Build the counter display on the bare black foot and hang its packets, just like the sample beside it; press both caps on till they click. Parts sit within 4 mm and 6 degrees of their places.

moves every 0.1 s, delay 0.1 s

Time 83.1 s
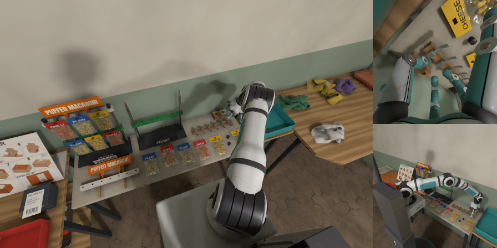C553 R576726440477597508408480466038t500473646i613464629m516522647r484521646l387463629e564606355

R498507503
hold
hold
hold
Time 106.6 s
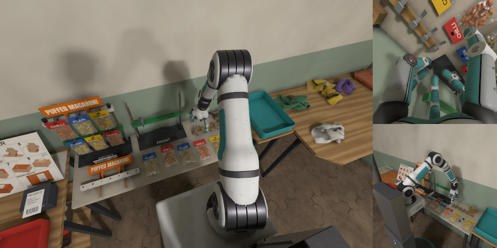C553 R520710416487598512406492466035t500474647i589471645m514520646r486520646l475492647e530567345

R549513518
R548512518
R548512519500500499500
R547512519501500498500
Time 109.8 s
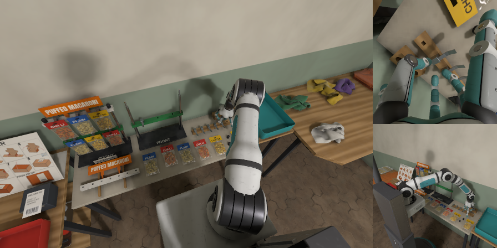C553 R563735438491599513406496466033t500475647i611464631m514520647r486520647l388463629e554602357

R499518500
R500513500i502499498
R500507499
R500503498
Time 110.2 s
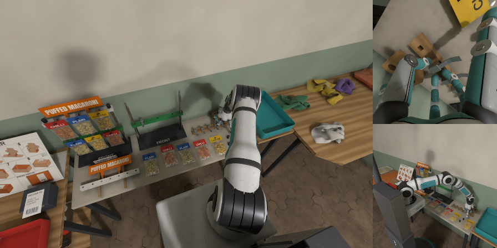C553 R563741438491599513406496466033t500475647i613463629m514520647r486520647l388463629e554608358

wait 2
Rt500502500m499498500r501498500
Rt500506500i499500500m497495500r503496500
Rt500509500m495493500r505493500
Rt500511500m495493500r506491500
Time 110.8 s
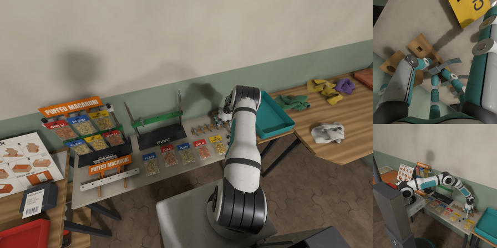C553 R563742438491599514406496466030t500477647i613463629m513518647r486519647l388463629e554608358

Rt500506500r503495500
Rt500502499m499498499r501499499
Rt500518487i502500498m490486489r509486489l503501503
Rt500531475i500501500m483476479r517476479l506502505
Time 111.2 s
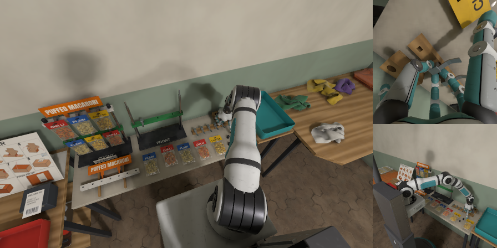C553 R563741438491599514406496466019t500483648i608464633m510514648r490514648l388463629e554608358

Rt500535470i497501503m481473475r518473476
Rt500539463i496501503m481469470r519469471l506502505
Rt500540461i496501503m481467468r518468469l506502505
Ri496501503l506502505
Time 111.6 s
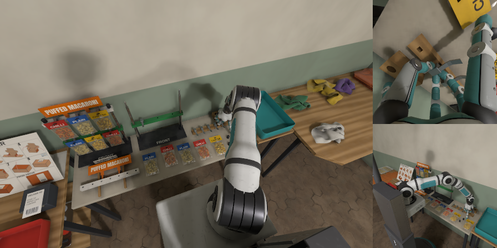C553 R563742438491599514406496466013t500486645i605466637m506513645r494513645l393465634e554608358

Ri495502503l506502504
R499497499i497501502m482467468r517467469l506502504
R499489499i498501501l506502504
R499481498i496501502m483466468l507502504
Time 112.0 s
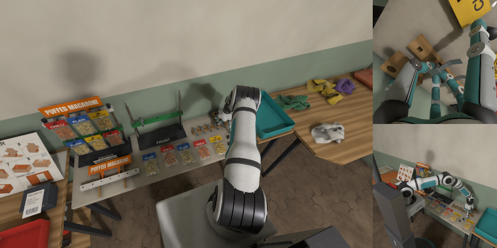C553 R563741438491599514406496466013t500486645i599468640m506513645r494513645l401468640e553606358

R499477498
R500478498t500540461i495502503r516467469
R500482499i495502502l503501502
R500488498m484466467l503501502
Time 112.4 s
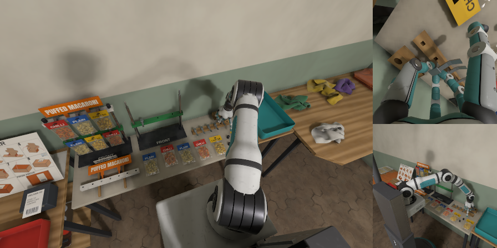C553 R563733438491599514406496466012t500486645i595469642m506513645r494513645l407470643e553600357

R500493499t500540460i497501502l503501501
Ri497501501m484466468r515467470l501500500
hold
Rm485466469l501500500
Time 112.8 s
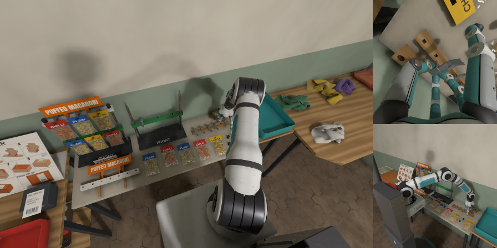C553 R563730438491599514406496466012t500486645i590471645m506512645r494512645l410470645e553598357

Rl506502502
Rl513505504
Rl528510508
Rl529510506
Rl529509504
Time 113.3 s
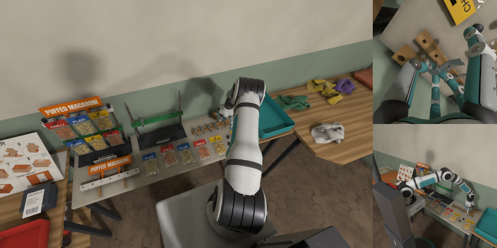C553 R563730438491599514406496466012t500485645i588471645m506512645r494512645l428477651e553598357

Rl529509500
Rl528509497
Rl524508495
Rl517505495
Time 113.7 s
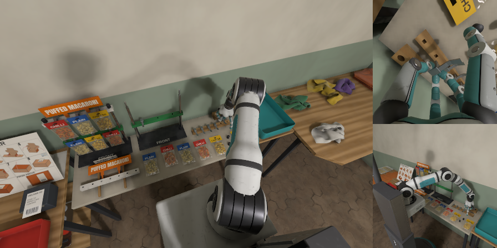C553 R563730438491599514406496466012t500485645i588471645m506512645r494512645l463488651e553598357

hold
hold
R490494492
R480489485
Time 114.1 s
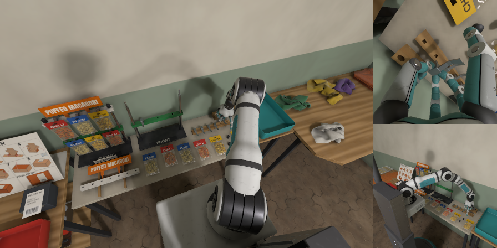C553 R563730438491599514406496466012t500485645i588471645m506512645r494512645l475491647e553598357

R470484478
R464481474500500499500
R460480472
R459480471
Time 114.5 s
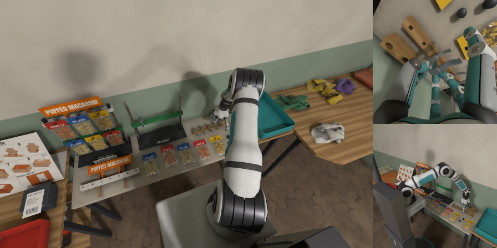C553 R551724429492599514406497466012t500485645i588471645m506512645r494512645l475491647e547585354

R460480470
R460479471
R459479473500499500500
R457479476
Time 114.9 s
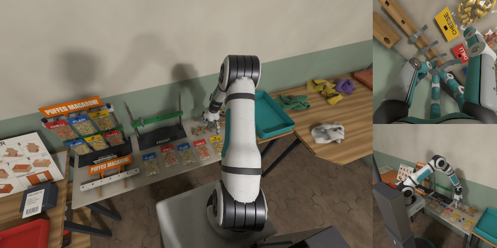C553 R534716417492599514406497467012t500485645i588471645m506512645r494512645l475491647e537571348

R455479480
R454480485500500500500
R453480490
R452480495
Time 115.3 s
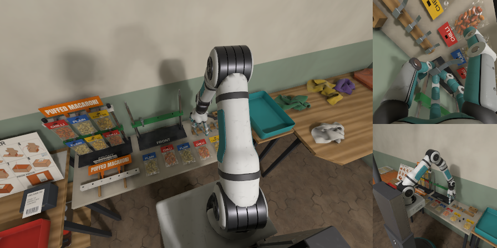C553 R514707408493599515406498466012t500485645i589471645m506512645r494512645l475491647e527562340

R451480500499500500500
R451480504
R452481506500500500500
R452481507
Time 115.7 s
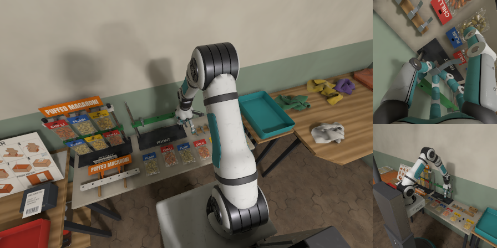C553 R490697408494599514406499466012t500485645i589471645m506512645r494512645l475491647e514559335

R452481507
R452481507500499500500
R453482507
R456484507
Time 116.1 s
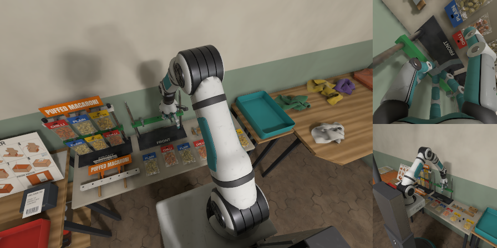C553 R469690411494599514406499465012t500485645i589471645m506512645r494512645l475491647e505561333

R465492508501500500500
R475502509
R487508509
R496510507
